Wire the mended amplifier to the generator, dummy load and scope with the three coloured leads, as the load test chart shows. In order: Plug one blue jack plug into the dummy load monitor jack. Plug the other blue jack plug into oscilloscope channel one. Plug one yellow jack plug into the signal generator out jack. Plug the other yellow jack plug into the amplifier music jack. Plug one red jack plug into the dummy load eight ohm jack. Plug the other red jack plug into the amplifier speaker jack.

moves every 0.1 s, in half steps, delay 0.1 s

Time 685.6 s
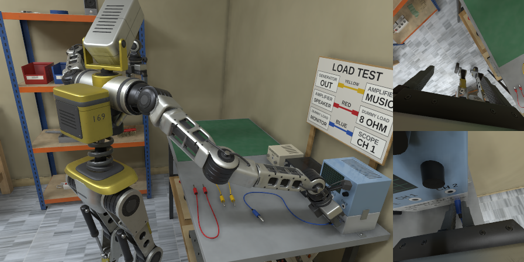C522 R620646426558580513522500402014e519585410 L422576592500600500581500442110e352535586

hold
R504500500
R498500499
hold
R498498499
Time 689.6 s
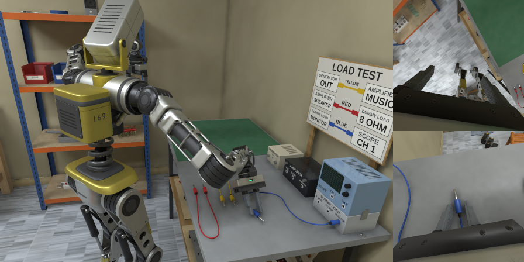C522 R558653442523579443407500463028e517589410 L423576592500600500581500442110e352535586

hold
hold
R500502500500500500472
hold
hold
hold
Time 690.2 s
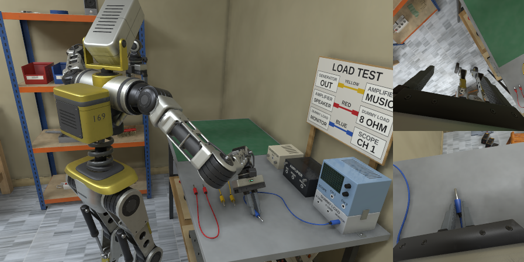C522 R558653442523579443407500463013e517589410 L423576592500600500581500442110e352535586

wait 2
R503470499500484500500
R507440499500468500500
R518426500500460500500
R530424500499456502500
R544426498499452502500
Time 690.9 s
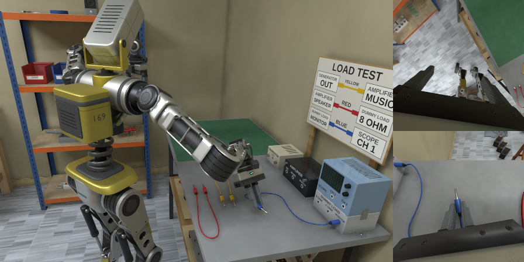C522 R560642441534579449417500445013e518579404 L423576592500600500581500442110e352535586

R553432494500448500500e452504459
R558444492501448498500e445526467
R559458491499448497500e447536476
R558478492498448499500e451540486
R556492493500448500500e456540493
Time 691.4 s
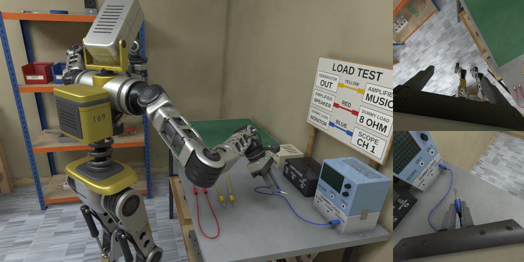C522 R574625440553579471452500412013e506580395 L423576592500600500581500442110e352536586

R553502494500448500500e466530496
R553506494500446500500e477520497
R552508496500446500500e488512501
R549512497500450500500
R548516498500462500500
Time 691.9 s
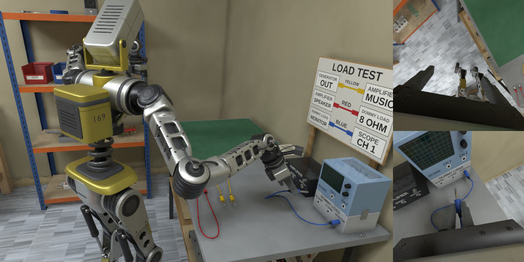C522 R589625438560580501501500400013e499587394 L423576592500600500581500442110e352536586

R549516501500474500500
R546516506500486500500
R538516509
R521510507
hold
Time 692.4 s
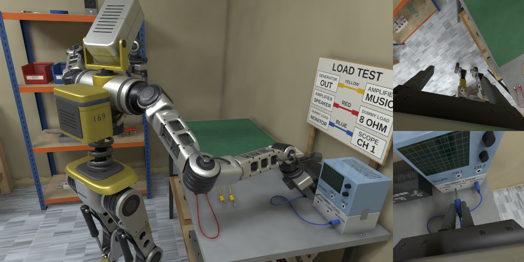C522 R602630439559580514522500403013e506584397 L423576592500600500581500442110e352535586

R500500500
hold
R504500497
R515498488
R528498481
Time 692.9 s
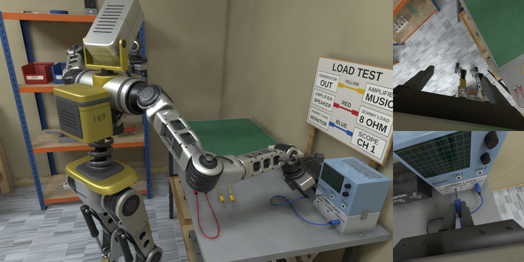C522 R603630439559580513522500402013e507584398 L423576592500600500581500442110e352535586

R531500489
R527500501
R524500506
R524500506
R514500503
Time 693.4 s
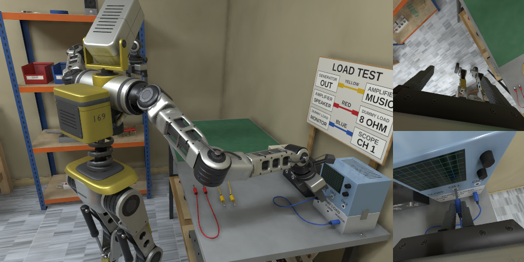C522 R611630437559580513522500402013e512581400 L423576592500600500581500442110e352535586

hold
R500500500
hold
R503500499
R512500502
R524500506
R528500506
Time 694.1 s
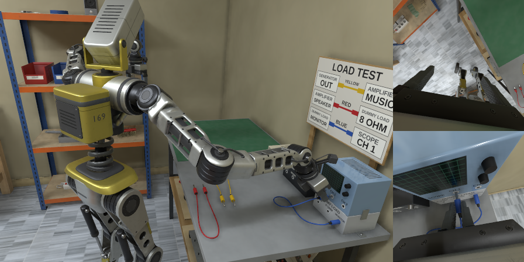C522 R613630438558580514522500402013e515580402 L423576592500600500581500442110e352535586

R527500505
R528498506
R528500506e517486511
R519498503e511488506
hold
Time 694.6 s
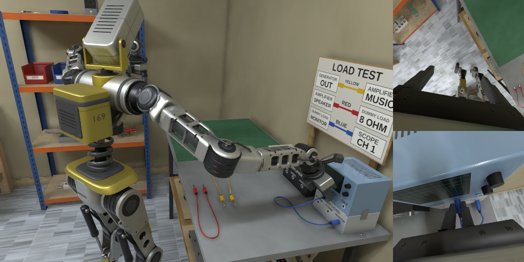C522 R617630439557581513522500402013e519577405 L422576592500600500581500442110e352536586

R514498503
hold
hold
R506498501
R500498500
R498498499
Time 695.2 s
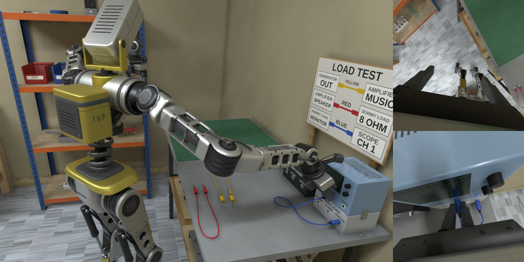C522 R617630439558581513522500402013e519577405 L423576592500600500581500442110e352536586

hold
hold
R500498500500500500515
hold
hold
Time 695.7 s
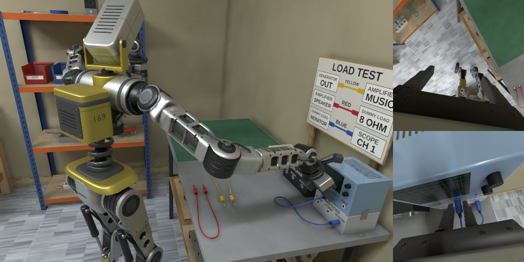C522 R617630439559580514522500403029e519577404 L423576592500600500581500442110e352536586

R498502499
R496498500
R479480498
R456462497500504500500
R436472505500520500500
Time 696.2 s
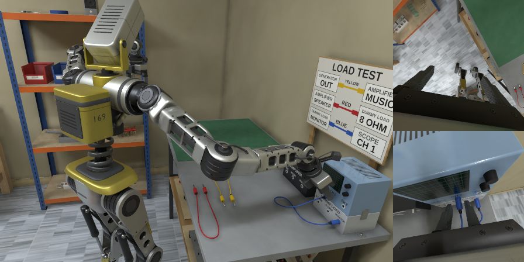C522 R614627438559580513522500402028e517578403 L423576592500600500581500442110e352536586

R423494518498536499500
R417510529499546497500
R415516532501550498500
R414518534501552498500e500516509
R412520535500552500500e514510516
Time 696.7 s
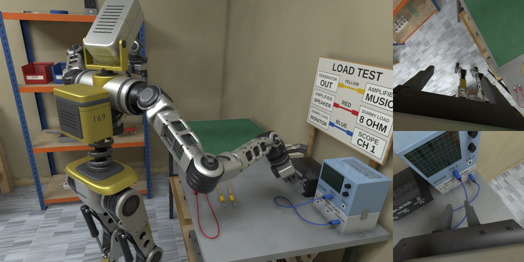C522 R592627444561579490484500401028e508585399 L423576592500600500581500442110e352536586

R411522537500552500500
R409522536500552500500
R409520536499552502500
R412520535499550502500
R422518531502546501500e521528550
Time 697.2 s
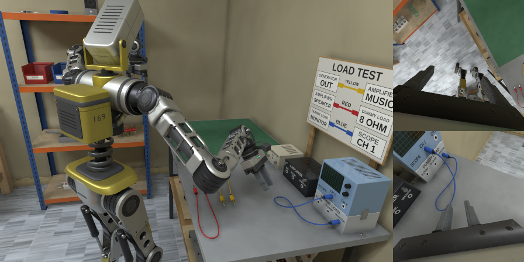C522 R567632454549579463439500420028e513591407 L423576592500600500581500442110e352536586

R434514531502540501500e551472536
R441512526499536502500e576426531
R445512518499534502500e569426536
R447510515499534502500e553444541
R449510516501534503500e541458542
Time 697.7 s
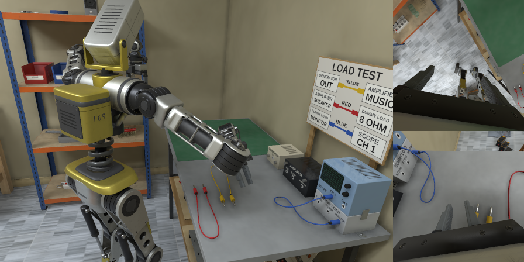C522 R550636462533579448416500447028e526584418 L423576592500600500581500442110e352536586

R450512517502534501500e531470539
R451510515500532500500e522484539
R468506510499522502500e514492525
R488502505e506494510
Re502496501
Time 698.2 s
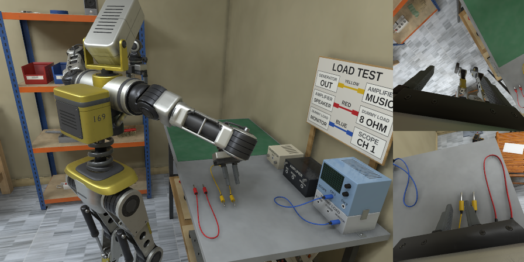C522 R539638466519579441405500470028e534577428 L423577592500600500581500442110e352536586

hold
R500502500500500500504
R500520496
R501542489501502498500
R502550488501504498500
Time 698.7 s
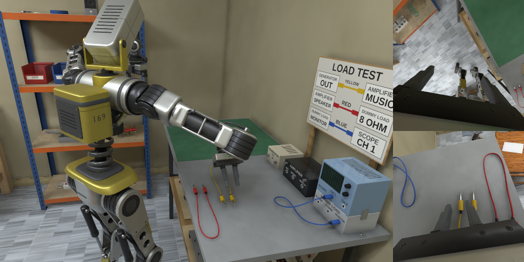C522 R539641465518579441405500470032e534577428 L423576592500600500581500442110e352536586

R502546492
R501538494
R502532496
R501522498
hold
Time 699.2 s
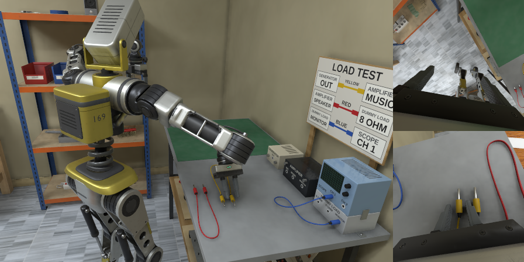C522 R539652463518579441404501472032e533581429 L423576592500600500581500442110e352536586

R500502500502500501468
hold
hold
hold
hold
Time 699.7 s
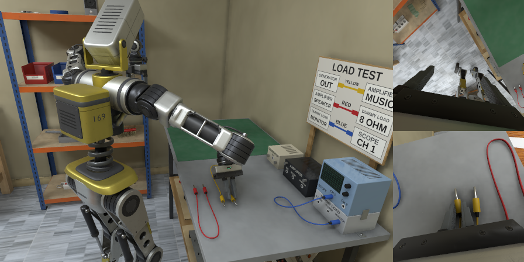C522 R539653463517579441404500472014e533582429 L423576592500600500581500442110e352536586

hold
R505466503500482500500
R511434510500464500500
R522432536498454499500
R533448565498448499500
R542464588500446500500
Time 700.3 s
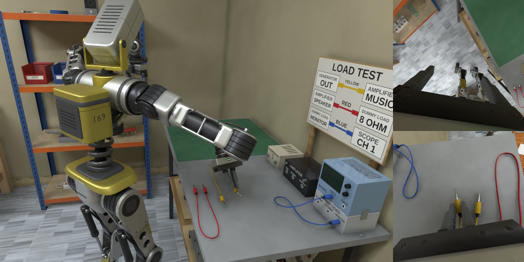C522 R542642467531579447413500450014e534577428 L423576592500600500581500442110e352536586

R544476600500446500500
R547484604500446500500
R548490607501446498500e510506550
R545496607501446498500
R545500607500446500500
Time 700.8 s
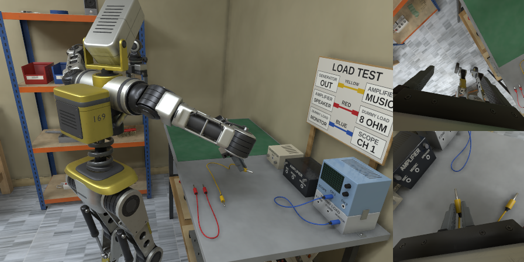C522 R554635494553579468449500414014e536581440 L423576592500600500581500442110e352536586

R545508607502446501500
R543516607502446501500
R542522606502446501500e500502538
R540526600502448501500e498502538
R541528585502456501500e497504535
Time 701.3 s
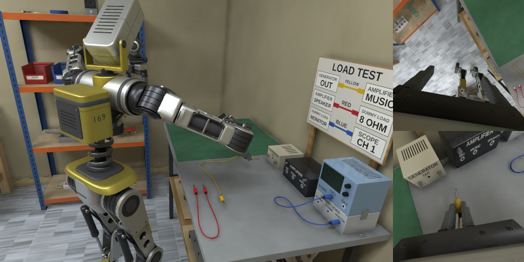C522 R567638523561579498498499400014e537583453 L423576592500600500581500442110e352536586

R544530566502468501500
R546526542502482501500
R542522520
R527512505
hold
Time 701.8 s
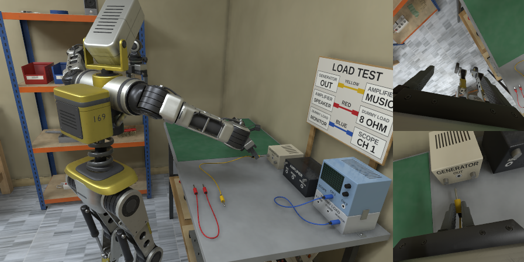C522 R579645538559579513523499403014e536584462 L423576592500600500581500442110e352536586

hold
hold
R517504489
R533506481500502500500
R533504488
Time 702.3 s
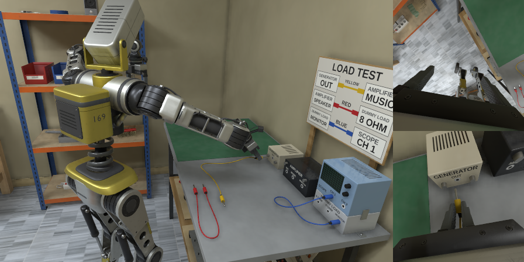C522 R582646537559579513522500402014e536584461 L423576592500600500581500442110e352536586

R527500501
R526498507
R524500506
R514500503
hold
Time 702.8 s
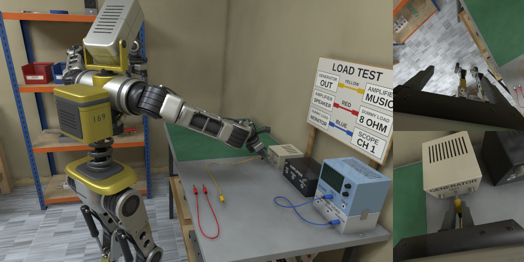C522 R589646537559579513522500402014e536584463 L423576592500600500581500442110e352536586

hold
R512500502
R525500504
R528502506
R527502505
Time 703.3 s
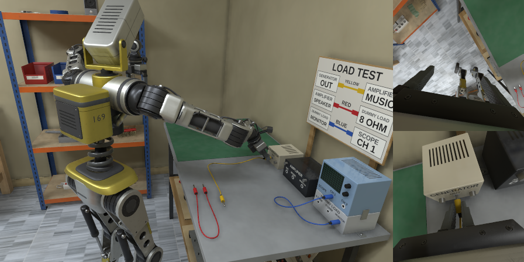C522 R592646538559580513522500402014e535584465 L422576592500600500581500442110e352536586

R529500504
R529500504
R519500503
hold
hold
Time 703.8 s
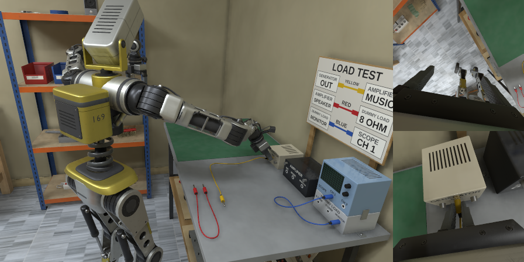C522 R595646538558580513522500402014e535584467 L422576592500600500581500442110e352536586

R507500499
R499500497
hold
R498500499
hold
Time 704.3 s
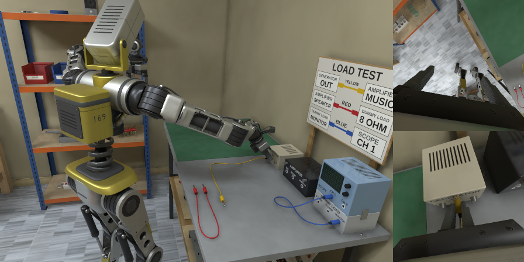C522 R595646538559580514522500402014e535584466 L423576592500600500581500442110e352536586

hold
R498500499500500500514
hold
hold
hold
R482494495
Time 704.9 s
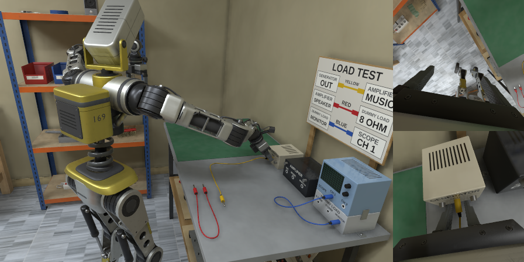C522 R594646538559580513522500402028e535584466 L423576592500600500581500442110e352536586

R453484486e509490466
R434476470502508501500e512486452
R430474447500522504500
R432476428498536508500
R433476417500542509500
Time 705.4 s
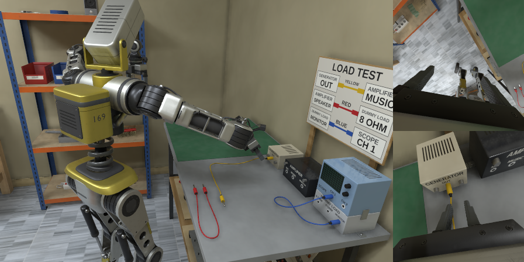C522 R580641529559581507511501401028e537582457 L423577592500600500581500442110e352536586

R434478411501544507500
R435482409499546506500e502488458
R434488411499546506500e500488462
R432494410498546504500e497492462
R431498407499548502500
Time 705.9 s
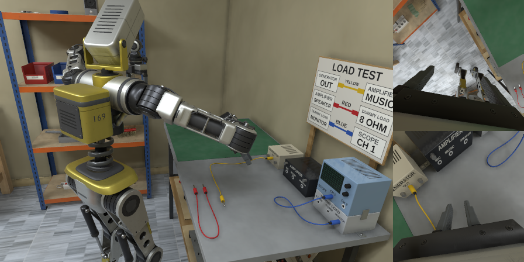C522 R561636506552584485470501405028e537579444 L423576592500600500581500442110e352536586

R430502409499548502500
R430504409499548502500
R430506409497552501500
R429510411497554501500
R430512413499552502500
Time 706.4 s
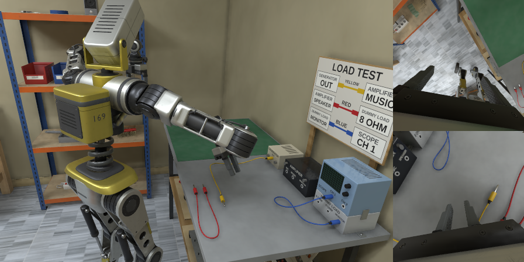C522 R542636481539584463430501428028e535578433 L423576592500600500581500442110e352535586

R437510422500548500500
R449508437500538500500
R467506460499526502500
R486502484
hold
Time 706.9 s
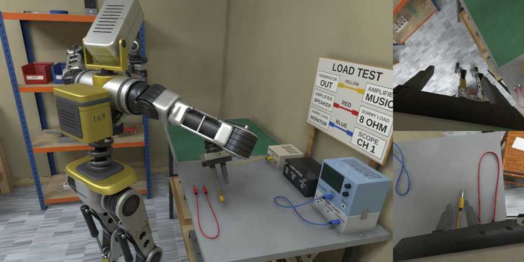C522 R528639465524584452410500456028e533574424 L423576592500600500581500442110e352535586

R500500500
hold
R502514496500504500507
R503536490500508500500e491520495
R504548488500510500500e487530495
R503546490500508500500
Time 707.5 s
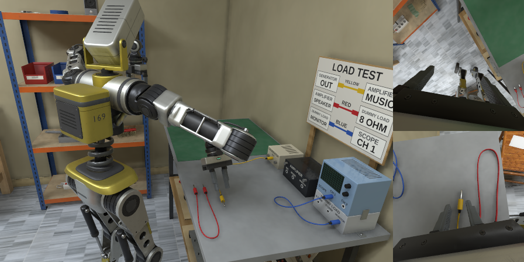C522 R529644463522584450408500460035e532576423 L423577592500600500581500442110e352536586

R504540493
R500536496
R501526498500500500500
hold
hold
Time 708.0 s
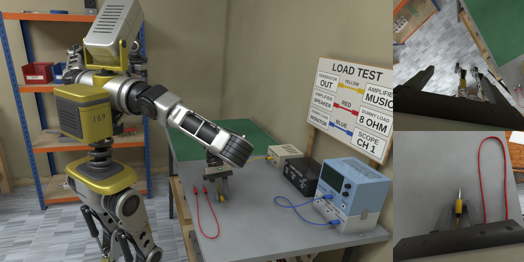C522 R529653462521584450407500462035e531581423 L423576592500600500581500442110e352536586

R500502500500500500465
hold
hold
hold
hold
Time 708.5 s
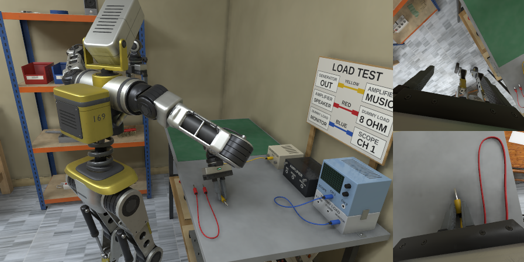C522 R529653462521584449407500462014e531581423 L423576592500600500581500442110e352536586

hold
R503472499500484500500
R510442503500468500500
R525436513500458500500
R543446525500454500500
R563460535500452500500
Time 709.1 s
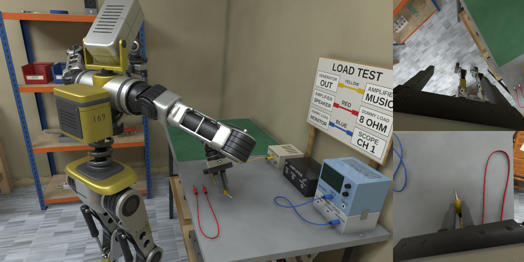C522 R532643463531584455417500444014e532575421 L423576592500600500581500442110e352536586

R575472542500450500500
R580482545500448500500
R581488547500446500500
R579494548500446500500
R579500548501448498500
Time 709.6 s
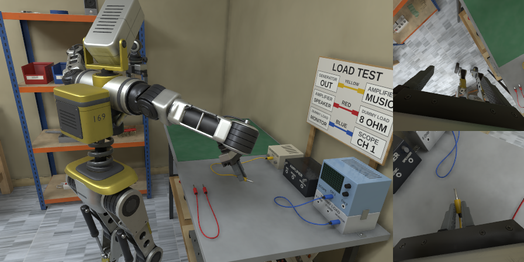C522 R552636474548584474453500412014e533568420 L423576592500600500581500442110e352536586

R579508548501448498500
R577516547502446501500
R574526548501446503500
R573530545502450501500
R565530539502462501500
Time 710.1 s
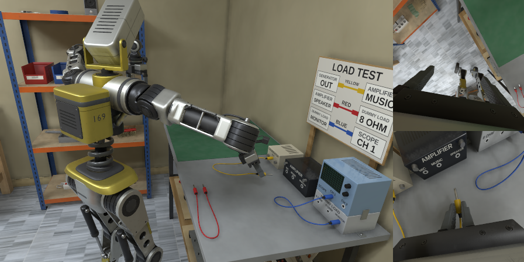C522 R574639487554584501502500400014e533568420 L423576592500600500581500442110e352536586

R556526527500476500500
R547522518500490500500
R539520512
R521512507
hold
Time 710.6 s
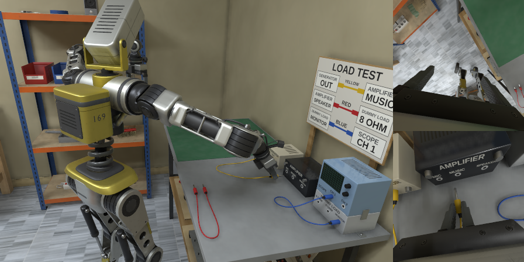C522 R589646494552584511522500402014e534574425 L423576592500600500581500442110e352536586

R498500499500500500500
hold
R504502497
R517500489
R529500484500498500500
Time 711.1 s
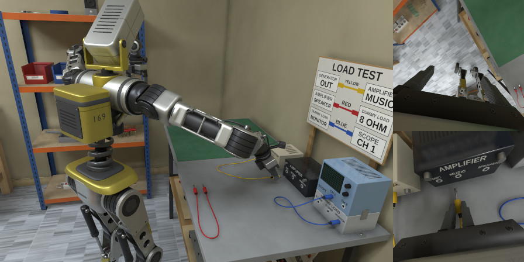C522 R590646494552585511522500402014e534575426 L423576592500600500581500442110e352536586

R531500489
R526500498
R524500506
R523498508
R513500505
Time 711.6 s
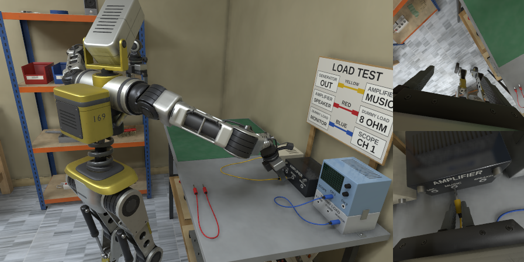C522 R597646492552585512522500403014e534575427 L423576592500600500581500442110e352536586

hold
hold
R500500500
R502500501
R512500502
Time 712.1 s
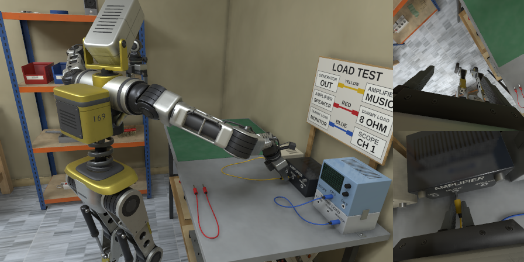C522 R599646493552584512522500403014e535576428 L423576592500600500581500442110e352536586

R522500505
R528500508
R526502507
R527502505
R527502505
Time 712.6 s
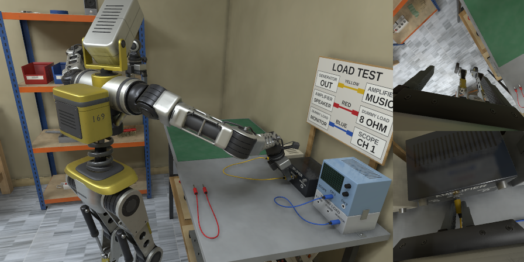C522 R603646494551585512522500403014e535578431 L422576592500600500581500442110e352536586

R518500505
hold
hold
R504500500
R498500499e503490495
hold
